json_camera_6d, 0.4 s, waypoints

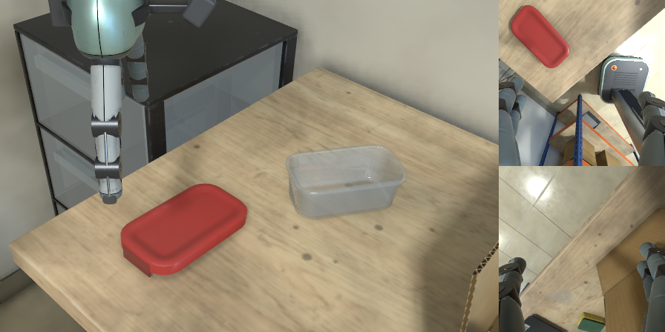R 219 247 258, -5 78 62, -6 -62 78, 126, tips 0 -75 146, 12 74 147, -12 74 147. L -115 -32 511, -5 78 62, 6 62 -78, 126, tips 0 75 145, 12 -74 147, -12 -74 147. Camera 548, 5 -78 -62
{"right": {"position": [0.219, 0.247, 0.258], "rotation": [-0.997, -0.001, -0.082, -0.064, -0.622, 0.781], "gripper": 0.126, "thumb": [0.000, -0.075, 0.146], "index": [0.012, 0.074, 0.147], "middle": [-0.012, 0.074, 0.147]}, "left": {"position": [-0.115, -0.032, 0.511], "rotation": [0.997, -0.001, 0.082, 0.065, 0.622, -0.780], "gripper": 0.126, "thumb": [0.000, 0.075, 0.145], "index": [0.012, -0.074, 0.147], "middle": [-0.012, -0.074, 0.147]}}

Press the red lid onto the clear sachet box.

{"right": {"position": [0.218, 0.271, 0.277], "rotation": [-0.997, -0.001, -0.082, -0.064, -0.622, 0.781], "gripper": 0.126, "thumb": [0.000, -0.075, 0.146], "index": [0.012, 0.074, 0.147], "middle": [-0.012, 0.074, 0.147]}, "left": {"position": [-0.117, -0.008, 0.530], "rotation": [0.997, -0.001, 0.082, 0.065, 0.622, -0.780], "gripper": 0.126, "thumb": [0.000, 0.075, 0.145], "index": [0.012, -0.074, 0.147], "middle": [-0.012, -0.074, 0.147]}}
